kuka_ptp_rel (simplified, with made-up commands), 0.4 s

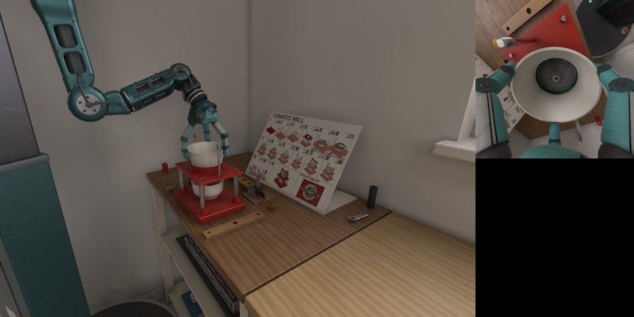R joints 33 -1 113 -35 -85 -128, 320 -235 190, 1 -5 -100, -1 100 -5, 119, tips 0 -71 153, 57 33 153, -57 33 153. Torso joints 842. Base. Camera -310 -681 420, 84 44 -32, 46 -89 -1

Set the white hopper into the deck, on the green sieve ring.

PTP_REL {A1 -0.03, A2 -0.05, A3 -0.09, A4 -0.02, A5 0.10, A6 0.11}
GRIP(128.2)
SET_thumb({thumb_x 0.0, thumb_y -26.0, thumb_z -1.8})
SET_index({index_x 25.2, index_y 26.5, index_z -0.1})
SET_middle({middle_x -25.3, middle_y 26.1, middle_z 0.0})
